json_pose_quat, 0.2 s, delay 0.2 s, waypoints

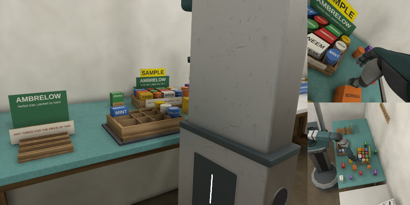R 281 540 112, 0 0 -100, 40 92 0, 52, tips 15 13 124, 21 80 126, 4 80 126. Base. Camera -543 -329 322, 53 81 -25, 84 -54 0
{"arm": {"position": [0.281, 0.540, 0.112], "rotation": [0.001, 0.205, 0.979, -0.001], "gripper": 0.052, "thumb": [0.015, 0.013, 0.124], "index": [0.021, 0.080, 0.126], "middle": [0.004, 0.080, 0.126]}, "base": [0.000, 0.000, 0.000]}

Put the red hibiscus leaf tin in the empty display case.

{"arm": {"position": [0.281, 0.539, 0.112], "index": [0.021, 0.081, 0.126], "middle": [0.004, 0.081, 0.126]}, "base": [0.075, 0.000, -0.002]}
